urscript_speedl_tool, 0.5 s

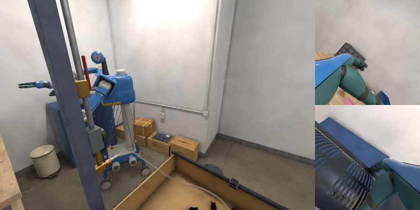R -1023 343 1679, 10 99 -11, -48 14 86, 96, tips 16 -23 117, 21 112 121, 4 113 122. L -983 156 984, -100 3 -9, -9 8 99, 96, tips 15 12 123, 21 -106 124, 4 -106 125. Base. Camera 552, -1 33 94, 100 3 0

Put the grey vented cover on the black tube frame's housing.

speedl(in_tool([0.000, -0.001, 0.000, 0.00, 0.00, 0.00]), a=5) # right
rq_move(0) # right
set_thumb([0.000, 0.000, 0.000]) # right
set_index([0.000, 0.000, 0.000]) # right
set_middle([0.000, 0.000, 0.000]) # right
speedl(in_tool([0.000, 0.000, 0.000, 0.00, 0.00, 0.00]), a=5) # left
rq_move(0) # left
set_thumb([0.000, 0.000, 0.000]) # left
set_index([0.000, 0.000, 0.000]) # left
set_middle([0.000, 0.000, 0.000]) # left
set_base([0.000, 0.007, 0.265])
